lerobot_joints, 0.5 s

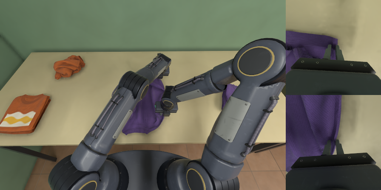R joints -10 36 6 124 -58 30 67, 388 -120 15, 14 1 -99, 0 -100 -1, 16. L joints -35 84 -21 36 -10 52 35, 681 -113 17, 38 0 -92, -1 -100 0, 14. Torso joints 477. Base. Head 0 54. Camera 45 -1 681, 58 0 -81, 0 -100 0
{"right_j1.pos": -9.6, "right_j2.pos": 36.2, "right_j3.pos": 6.2, "right_j4.pos": 123.9, "right_j5.pos": -57.7, "right_j6.pos": 29.7, "right_j7.pos": 66.7, "right_grip.pos": 14, "left_j1.pos": -34.8, "left_j2.pos": 84.4, "left_j3.pos": -20.9, "left_j4.pos": 35.5, "left_j5.pos": -9.5, "left_j6.pos": 51.9, "left_j7.pos": 35.4, "left_grip.pos": 13, "t1.pos": 477.0, "forward.pos": 0.0, "left.pos": 0.0, "turn_left.pos": 0.0, "pan.pos": -0.1, "tilt.pos": 54.3}

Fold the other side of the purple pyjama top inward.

{"right_j1.pos": -10.8, "right_j2.pos": 36.9, "right_j3.pos": 6.2, "right_j4.pos": 123.5, "right_j5.pos": -57.8, "right_j6.pos": 29.9, "right_j7.pos": 67.9, "right_grip.pos": 0, "left_j1.pos": -34.6, "left_j2.pos": 83.6, "left_j3.pos": -21.0, "left_j4.pos": 37.7, "left_j5.pos": -9.6, "left_j6.pos": 50.4, "left_j7.pos": 35.1, "left_grip.pos": 1, "t1.pos": 476.4, "forward.pos": 0.0, "left.pos": -0.1, "turn_left.pos": 0.0, "pan.pos": -0.1, "tilt.pos": 54.3}
